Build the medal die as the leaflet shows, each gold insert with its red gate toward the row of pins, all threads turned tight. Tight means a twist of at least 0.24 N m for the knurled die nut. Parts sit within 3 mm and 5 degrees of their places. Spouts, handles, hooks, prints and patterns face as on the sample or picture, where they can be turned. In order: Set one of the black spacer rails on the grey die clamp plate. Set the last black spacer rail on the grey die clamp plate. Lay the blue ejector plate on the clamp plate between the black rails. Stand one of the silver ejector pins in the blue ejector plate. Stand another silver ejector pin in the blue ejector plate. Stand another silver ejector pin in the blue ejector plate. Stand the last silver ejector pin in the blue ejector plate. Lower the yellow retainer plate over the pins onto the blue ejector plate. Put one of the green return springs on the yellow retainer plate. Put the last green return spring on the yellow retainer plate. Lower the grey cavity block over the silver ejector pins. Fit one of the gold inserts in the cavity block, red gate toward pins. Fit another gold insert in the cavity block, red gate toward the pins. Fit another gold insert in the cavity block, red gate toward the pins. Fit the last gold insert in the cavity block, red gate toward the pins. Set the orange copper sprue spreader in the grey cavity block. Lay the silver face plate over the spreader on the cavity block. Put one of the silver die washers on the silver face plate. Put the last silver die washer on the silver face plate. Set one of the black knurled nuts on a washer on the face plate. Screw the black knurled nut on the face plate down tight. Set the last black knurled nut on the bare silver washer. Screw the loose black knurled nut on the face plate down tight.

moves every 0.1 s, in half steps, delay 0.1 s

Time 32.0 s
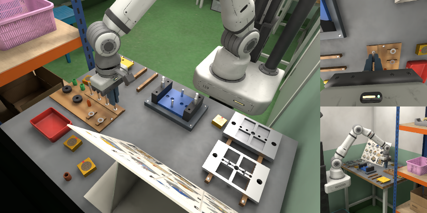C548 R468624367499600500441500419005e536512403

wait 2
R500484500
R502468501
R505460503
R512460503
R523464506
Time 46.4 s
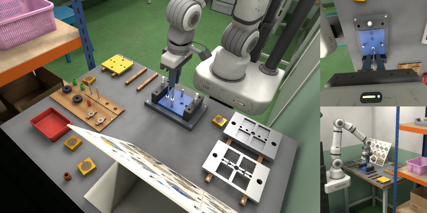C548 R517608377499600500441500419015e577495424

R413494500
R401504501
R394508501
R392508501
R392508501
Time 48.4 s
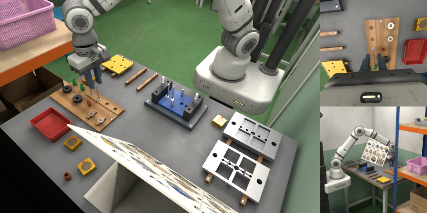C548 R451616379499600500441500419022e529515409

R500536500
R500532500
R500520500
hold
hold
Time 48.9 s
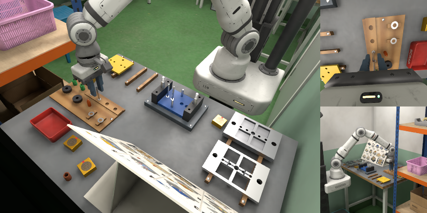C548 R451624379499600500441500419022e526517408

R500498500498498499478
hold
R502500501500500500500
R502500501
hold
hold
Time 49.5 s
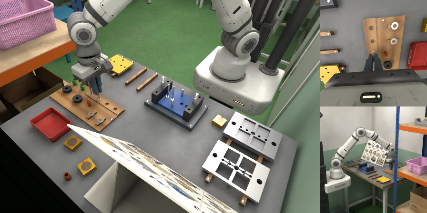C548 R451624379499600500442499419005e526517408

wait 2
R500482500
R502466501
R508458500
R515462498
R528468497
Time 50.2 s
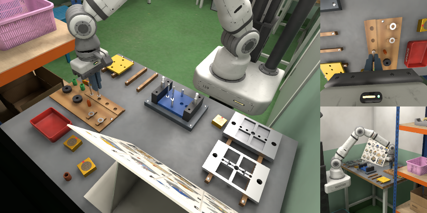C548 R452618379499600500442499419005e529515409

R544474497
R568478493
R589480490
R601480491
R606482490
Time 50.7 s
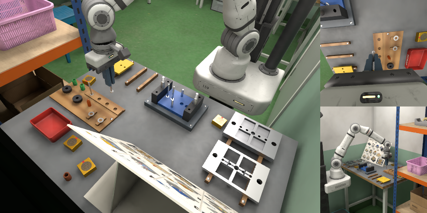C548 R467611377499600500442499419005e542507411

R606482490
R606482490
R606482490
R606482490
R606482489
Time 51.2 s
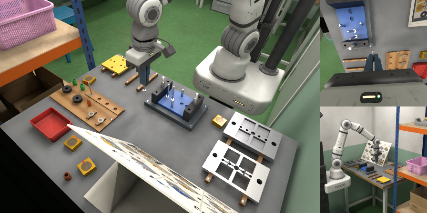C548 R496606374499600500442499419005e563498417

R604484490
R591496491
R574512493
R552532493
R534546496
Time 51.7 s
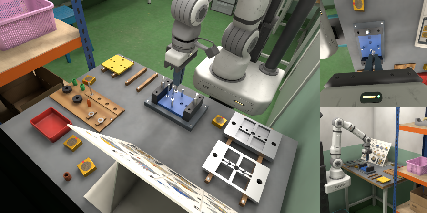C548 R521605371499600500442499419005e579495425

R517548498
R506540500
R502524499
R501510498
R500502500
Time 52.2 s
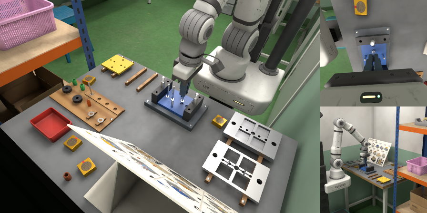C548 R526616371500600500442499419005e576495421

hold
hold
R500500500
R500504500
R500508500
R500508500
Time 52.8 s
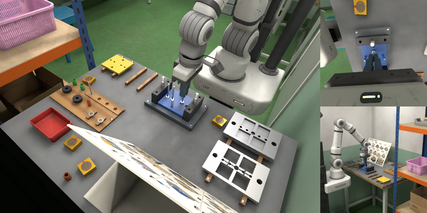C548 R526617371500600499442499419005e575495421

R500508500
R500510500
R500510500
hold
hold
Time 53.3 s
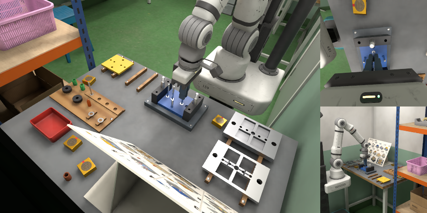C548 R526619371500600499442499419005e574496419

hold
R499500502500500500510
hold
R500500500
hold
hold
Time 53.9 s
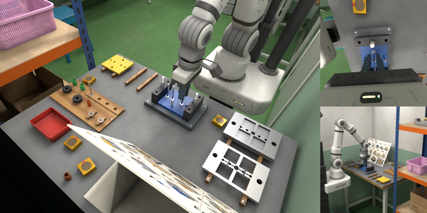C548 R526619371500600499442499419015e574496419

hold
hold
hold
hold
R500478500
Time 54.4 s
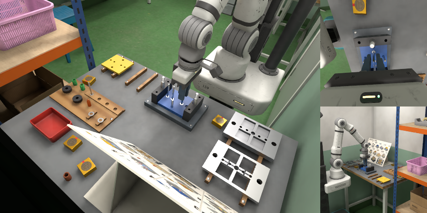C548 R526619371500600499442499419015e574496419

R500456500
R495442503
R482442504500500500507
R457458505
R433478509
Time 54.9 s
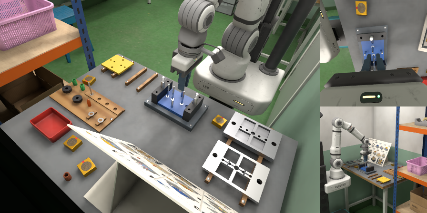C548 R524607371499600499442499419018e579495425

R410496514
R396506516
R390508517
R388508518
R390510519
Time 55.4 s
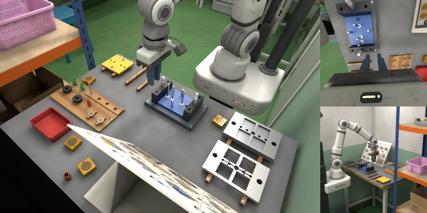C548 R497606376500600499442499419022e566497419

R390510517
R388508516
R388508516
R390510517
R392510517
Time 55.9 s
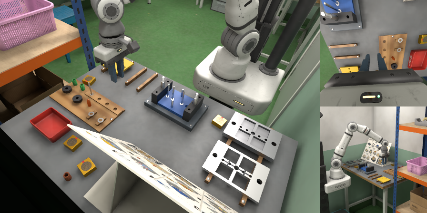C548 R467609381500600500442500419022e545505413

R396508516
R407508515
R435514510
R464520505
R485514502
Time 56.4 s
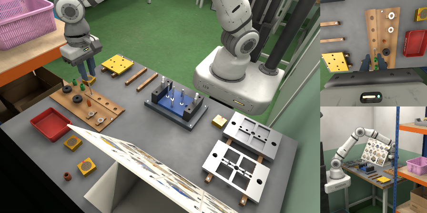C548 R444612385500600500442500419022e527516411

hold
hold
hold
R500514500
R500528500
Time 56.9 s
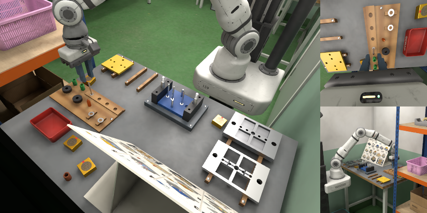C548 R443614385499600500442499419022e525517411

R500534500
R502532501
R500530500
R500528500
R500518500
